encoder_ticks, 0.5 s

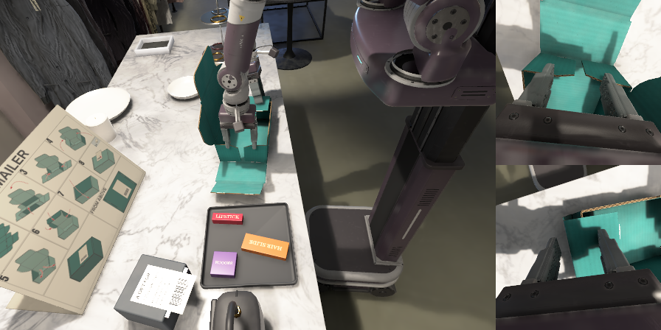R joints -5 49 32 78 27 37 -20, 419 -99 89, -23 25 -94, 2 97 26, 55. L joints -7 49 26 88 0 16 -84, 456 138 89, 2 0 -100, 100 -1 2, 68. Torso joints 944. Base. Camera 325 761 663, 13 -68 -73, -99 -10 -8
1995,2611,2413,2930,2357,2465,1817,55,1965,2604,2340,3051,2053,2234,1095,68,944,0,0,2048

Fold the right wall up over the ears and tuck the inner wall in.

2002,2611,2438,2917,2472,2478,1699,55,1966,2615,2341,3044,2055,2233,1092,69,943,0,0,2048
